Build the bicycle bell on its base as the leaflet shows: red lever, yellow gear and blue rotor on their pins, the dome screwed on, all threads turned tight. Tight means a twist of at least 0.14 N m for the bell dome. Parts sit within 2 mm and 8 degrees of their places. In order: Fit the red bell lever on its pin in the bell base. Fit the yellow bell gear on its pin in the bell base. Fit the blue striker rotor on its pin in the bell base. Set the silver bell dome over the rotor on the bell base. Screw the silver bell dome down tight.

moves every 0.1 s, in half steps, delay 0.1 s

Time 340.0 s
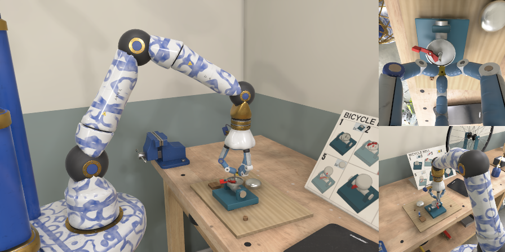C515 R534599479496600500600504492012t500486632i512507633m488507633e465500470

Rt500503497
R500500500t500502498i497498498m502499499
hold
hold
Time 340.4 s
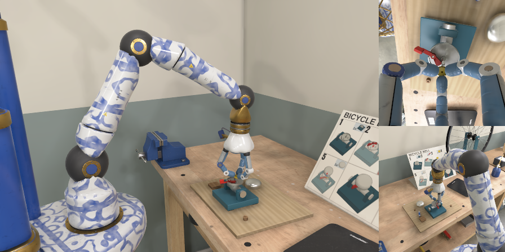C515 R533601479495600500600505502012t500486632i512507633m488507633e466501469

R500504500
R500506500
R500508500
R500508500
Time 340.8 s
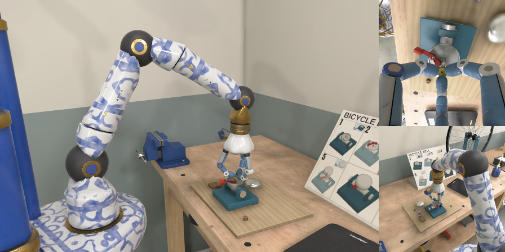C515 R533602479494600500600506502012t500486632i512507633m488507633e466501470

R499508498
R499508498
R500506500
R500508500
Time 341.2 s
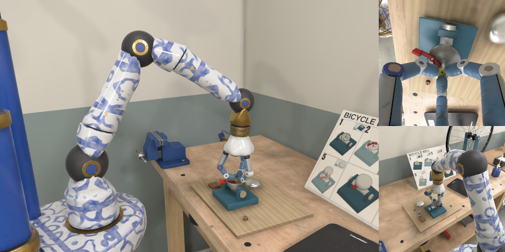C515 R533604479495600500600505501012t500486632i512507633m488507633e467502470

R500508500
R500506500t500501499m503498498
hold
hold
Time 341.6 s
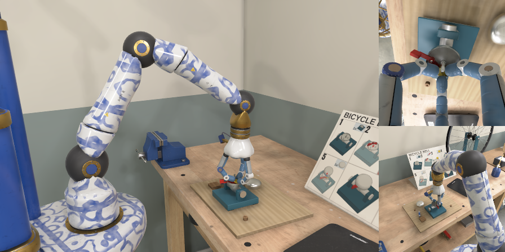C515 R533605479494600500600506502012t500486632i512507632m488507633e467502470

hold
Rt500501500i499499499m502499499
Rt500501500i499500500m501500500
Rt500499500i501500500m499500500
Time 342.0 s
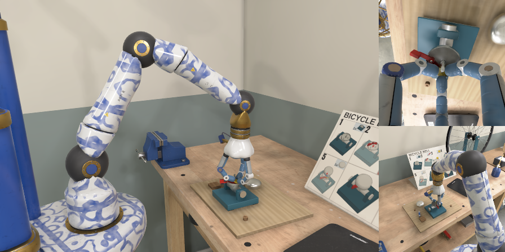C515 R533605479494600500600506501012t500486632i512507632m488507633e467502470

Rt500498500i502501500m498501500
hold
Rt500499500m498501500
R500492500
